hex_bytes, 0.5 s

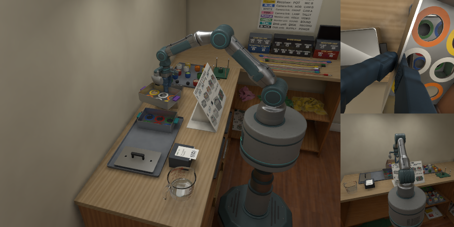R -55 930 1584, 2 100 0, -55 1 -83, 2. Base. Camera 1116, -2 58 82, 100 3 0

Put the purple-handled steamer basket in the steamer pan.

7645648CC8007F9C74FEC800800800
